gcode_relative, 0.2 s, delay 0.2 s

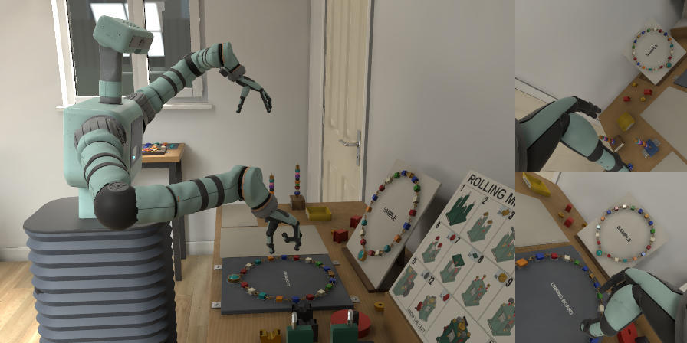R 495 -352 111, 0 0 -100, 98 18 0, 33, tips 13 8 104, 13 70 105, 5 37 62. L 457 134 392, 0 0 -100, -100 0 0, 81, tips 13 10 103, 18 -89 104, 3 -90 105. Base. Camera 352 -1386 567, 7 97 -24, 100 -8 -1

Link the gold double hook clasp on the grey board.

M2
